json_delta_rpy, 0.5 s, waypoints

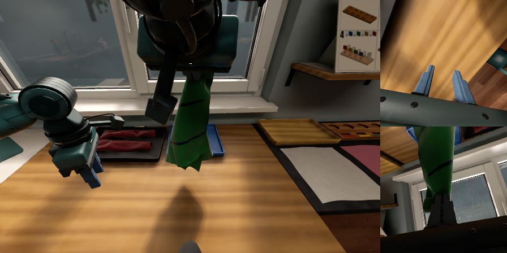R 401 -6 388, 84 -8 -54, 11 99 1, 2. L 344 238 151, -1 0 -100, -94 -35 0, 36. Base. Head 0 34. Camera 118 0 457, 83 0 -56, 0 -100 0

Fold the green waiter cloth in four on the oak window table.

{"right": {"position": {"x": -7.7, "y": 8.7, "z": -6.6}, "rotation": {"roll": 0.8, "pitch": 6.0, "yaw": -7.6}, "grip": 0.00}, "left": {"position": {"x": 0.0, "y": 0.1, "z": 0.1}, "rotation": {"roll": -0.1, "pitch": -0.6, "yaw": -0.7}}, "base": {"forward": 0.0, "left": 0.3, "turn_left": 0.0}, "head": {"pan": -0.1, "tilt": -0.1}}
